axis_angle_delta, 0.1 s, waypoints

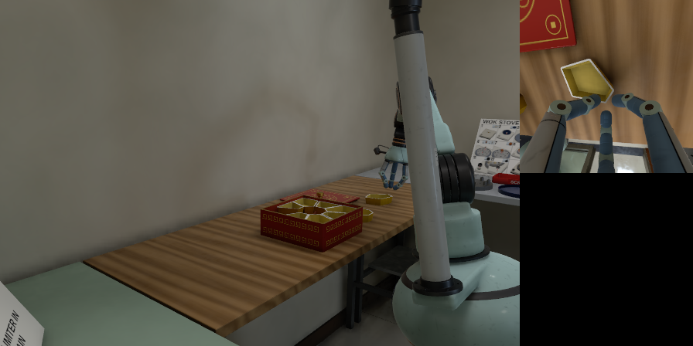R 333 -524 66, 10 15 -98, -55 -81 -18, 20, tips 0 -18 147, 16 9 146, -16 9 147. Base. Camera -394 1012 447, 66 -72 -20, -74 -67 0

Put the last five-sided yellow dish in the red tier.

position: 0.0 0.0 -0.2; rotation: 0.00 -0.04 1.00 0.9; gripper: 2.0; thumb: 0.0 0.0 -0.1; index: 0.0 0.0 0.0; middle: 0.0 0.0 0.0
base: 0.0 0.0 0.0
